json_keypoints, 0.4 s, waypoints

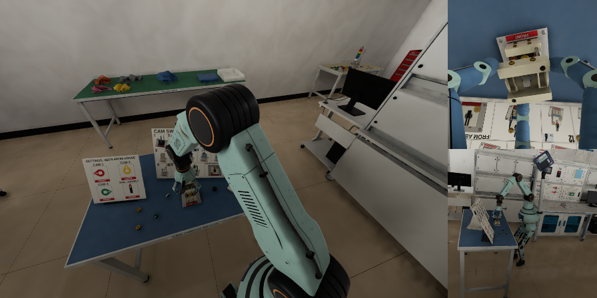R 480 77 110, 0 1 -100, 85 53 0, 65, tips 0 -40 147, 36 21 147, -34 21 146. Base. Camera 41 164 748, 61 -41 -68, -56 -83 0
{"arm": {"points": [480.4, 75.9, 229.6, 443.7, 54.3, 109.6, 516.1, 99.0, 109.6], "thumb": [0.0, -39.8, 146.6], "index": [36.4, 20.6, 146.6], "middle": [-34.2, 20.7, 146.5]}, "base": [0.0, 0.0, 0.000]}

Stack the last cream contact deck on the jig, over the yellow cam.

{"arm": {"points": [479.4, 76.5, 213.6, 450.0, 58.2, 93.5, 509.8, 95.1, 93.8], "thumb": [0.0, -33.4, 145.5], "index": [28.8, 15.1, 145.3], "middle": [-28.7, 16.4, 145.0]}, "base": [0.4, -0.1, 0.000]}
